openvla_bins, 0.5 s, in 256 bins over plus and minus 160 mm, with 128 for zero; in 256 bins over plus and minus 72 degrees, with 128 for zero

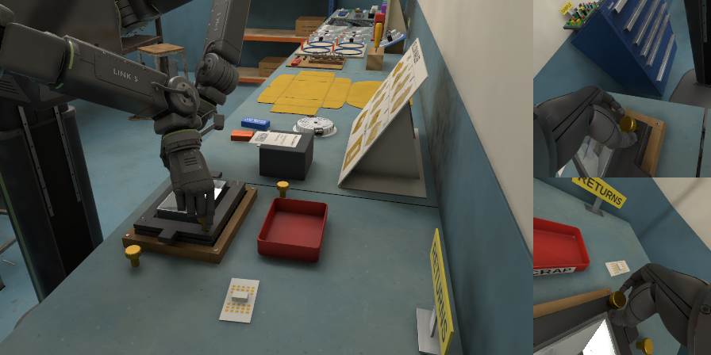R -107 66 720, 0 87 49, 40 45 -80, 21, tips 13 16 104, 12 63 105, 5 37 62, -9 34 55, -18 33 50. L -181 -28 892, 1 88 47, 77 -31 55, 21, tips 13 -16 104, 13 -63 105, 6 -37 62, -8 -34 55, -18 -32 50. Base. Camera 473, -1 -88 -47

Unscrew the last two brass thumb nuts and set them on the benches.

128 127 128 127 147 138 67 128 128 128 128 128 128 128 128 128 128 128 128 128 128 128 128 128 128 128 147 138 68 128 128 128 128 128 128 128 128 128 128 128 128 128 128 128 128 128 128
